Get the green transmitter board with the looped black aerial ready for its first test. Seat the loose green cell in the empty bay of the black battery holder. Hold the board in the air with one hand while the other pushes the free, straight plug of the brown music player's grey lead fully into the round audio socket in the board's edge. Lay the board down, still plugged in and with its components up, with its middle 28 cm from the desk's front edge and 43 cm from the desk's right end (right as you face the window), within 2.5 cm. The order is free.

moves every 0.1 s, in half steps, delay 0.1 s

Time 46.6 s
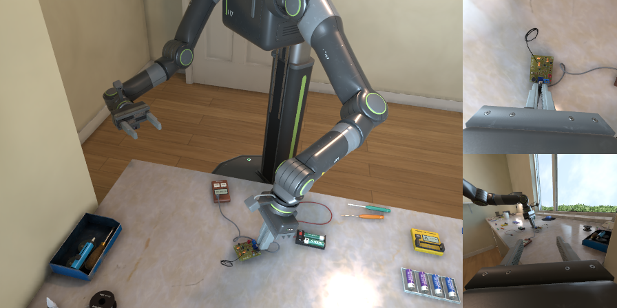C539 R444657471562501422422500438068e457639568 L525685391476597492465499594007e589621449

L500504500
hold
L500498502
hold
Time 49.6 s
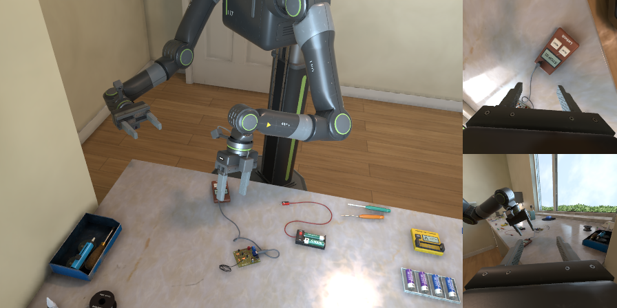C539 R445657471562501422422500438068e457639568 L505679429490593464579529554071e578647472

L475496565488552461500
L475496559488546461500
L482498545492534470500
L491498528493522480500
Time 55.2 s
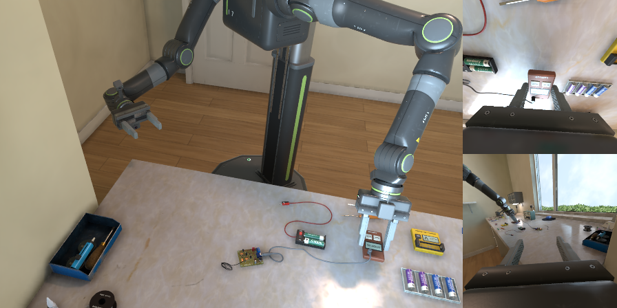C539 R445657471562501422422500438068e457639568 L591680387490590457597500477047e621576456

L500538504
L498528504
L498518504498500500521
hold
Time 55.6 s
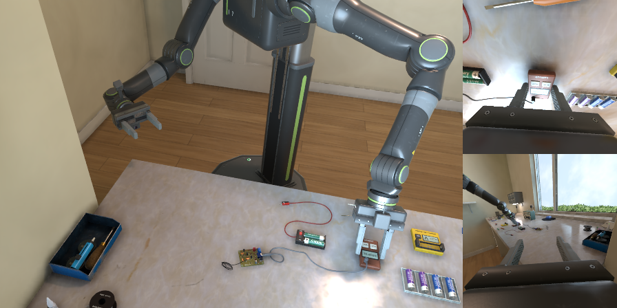C539 R445657471562501422422500438068e457639568 L591688388490590457597500478047e623589460

L502500504500500500500
hold
L500498502
hold
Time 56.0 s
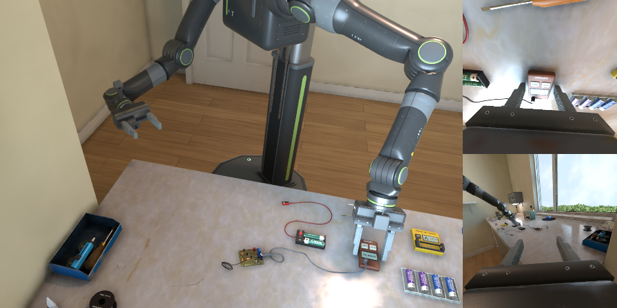C539 R445657471562501422422500438068e457639568 L591688388490590457597499477065e623591461

hold
hold
hold
L500484504
L496470504
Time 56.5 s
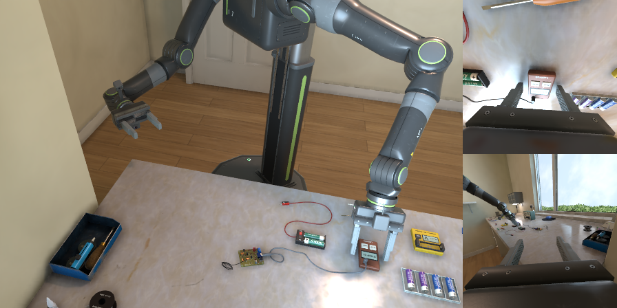C539 R445657471562501422422500438068e457639568 L591688388490590457597500478068e623591461

L486452503
L472440505
L454440508
L437446511
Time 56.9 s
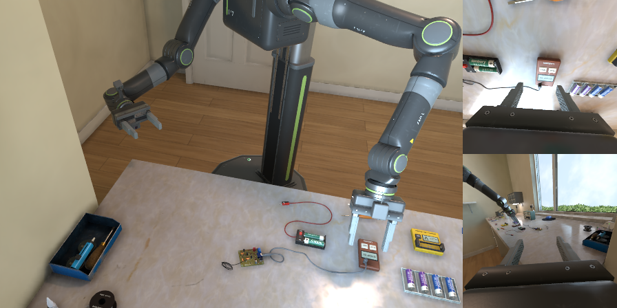C539 R445657471562500422422500438068e457638568 L587677388490590456597499477068e621578456

L433450509
L437454509
L456464508
L474476509
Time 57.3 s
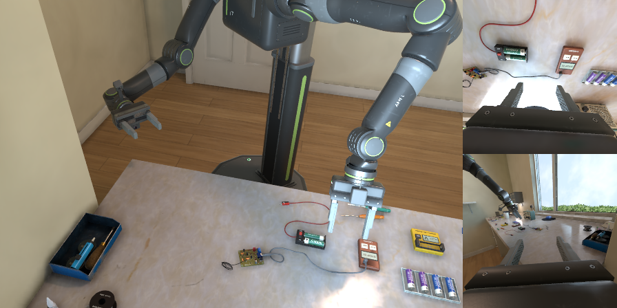C539 R444657471562500422422500438068e457639568 L572668389491590456597499477068e611563448

L490486507
L500492506
hold
hold
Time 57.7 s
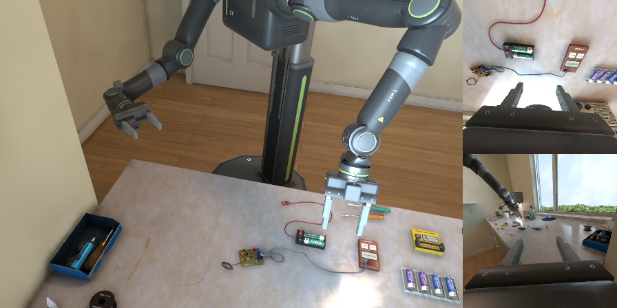C539 R445657471562501422422500438068e457639568 L570666389490590457597499478068e607559446

hold
hold
hold
hold
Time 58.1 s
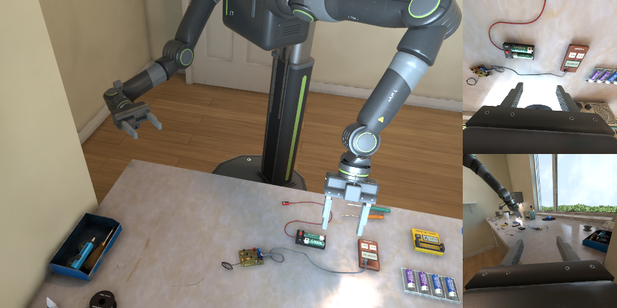C539 R445657471562500422422500438068e457639568 L570666389490590457597499477068e607559446

hold
hold
hold
hold
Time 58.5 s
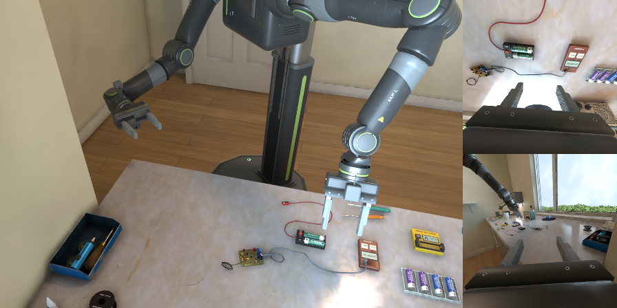C539 R445657471562501422422500438068e457639568 L570666389490590457597500477068e607559446

done
